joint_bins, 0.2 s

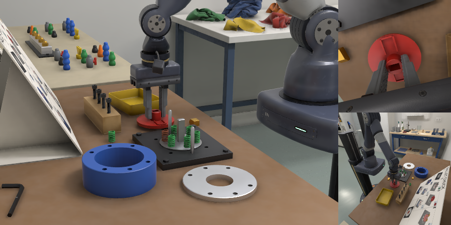R joints 23 39 102 0 39 -106, 422 -157 893, 0 0 -100, 99 -13 0, 25. Torso joints 538. Base. Camera 1043 947 1329, -48 -81 -33, -86 51 0

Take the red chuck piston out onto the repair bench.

128 132 128 128 124 129 1 128 128 128 128
